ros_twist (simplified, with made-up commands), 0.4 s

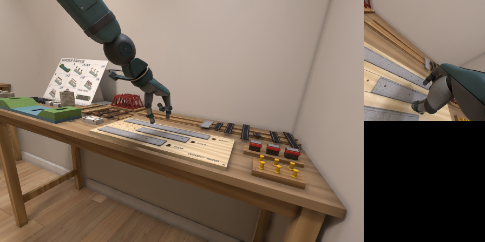R 338 -647 78, -2 -14 -99, 46 -88 12, 31, tips 15 15 124, 15 79 125, 7 44 74. Base. Camera -199 -543 226, 91 -31 -27, -30 -95 8

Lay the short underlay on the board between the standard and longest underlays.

twist: {linear: {x: -0.017, y: 0.011, z: 0.025}, angular: {x: 0.17, y: -0.44, z: -0.53}}
gripper: {position: 0.032}
thumb: {thumb_x: 0.000, thumb_y: 0.000, thumb_z: 0.000}
index: {index_x: 0.000, index_y: 0.000, index_z: 0.000}
middle: {middle_x: 0.000, middle_y: 0.000, middle_z: 0.000}
cmd_vel: {linear: {x: 0.000, y: 0.000}, angular: {z: 0.000}}
